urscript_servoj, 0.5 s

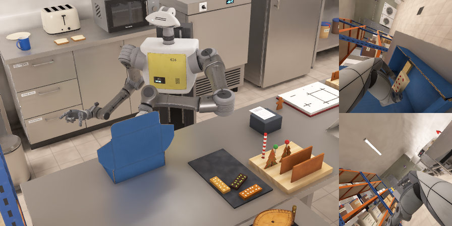R joints -45 12 18 111 30 30 72, 259 -576 763, 99 14 3, 12 -93 34, 74, tips 9 -10 133, 17 112 134, 7 48 80, -11 44 71. L joints 75 35 -70 112 34 -81 34, 673 -7 937, 41 34 -85, -66 75 -1, 18, tips 15 -26 134, 17 -73 135, 7 -49 68, -11 -46 60. Torso joints 618. Base. Camera 1983 459 1897, -84 -21 -50, -22 98 -4
servoj([-0.7936, 0.2131, 0.3176, 1.9425, 0.5198, 0.5184, 1.2614]) # right
rq_move(74) # right
set_thumb([0.009, -0.010, 0.133]) # right
set_index([0.017, 0.112, 0.134]) # right
set_middle([0.007, 0.048, 0.080]) # right
set_ring([-0.011, 0.044, 0.071]) # right
servoj([1.3043, 0.6080, -1.2230, 1.9606, 0.5989, -1.4220, 0.5887]) # left
rq_move(211) # left
set_thumb([0.015, -0.026, 0.134]) # left
set_index([0.017, -0.073, 0.135]) # left
set_middle([0.007, -0.049, 0.068]) # left
set_ring([-0.011, -0.046, 0.060]) # left
set_torso([0.618])
set_base([0.000, 0.000, 0.0000])

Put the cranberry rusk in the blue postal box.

servoj([-0.7950, 0.2137, 0.3183, 1.9449, 0.5201, 0.5179, 1.2624]) # right
rq_move(73) # right
set_middle([0.007, 0.047, 0.080]) # right
set_ring([-0.010, 0.043, 0.072]) # right
servoj([1.2050, 0.5605, -1.3105, 1.8609, 0.4434, -1.2980, 0.6051]) # left
rq_move(248) # left
set_thumb([0.016, -0.035, 0.132]) # left
set_index([0.018, -0.064, 0.133]) # left
set_torso([0.617])
set_base([0.000, 0.000, -0.0002])
